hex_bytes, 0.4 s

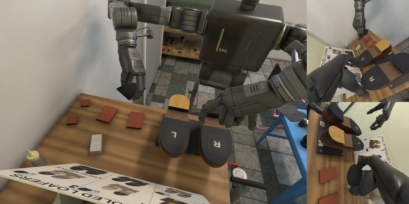R -64 396 464, -28 94 -19, 58 0 -82, 68, tips 15 6 124, 23 88 125, 6 90 125, -10 42 56, -22 41 51. L 197 335 280, 0 100 0, 97 0 -23, 96, tips 15 12 123, 24 -106 124, 6 -106 125, -10 -40 66, -21 -39 60. Base. Camera 578, 3 70 71, 100 -4 0

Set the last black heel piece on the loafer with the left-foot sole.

C40B7F69C65580337A7228008008008008008008008008007F48167F6800800800800800800800800800000800800800800800800800800800800800800800800800800800800
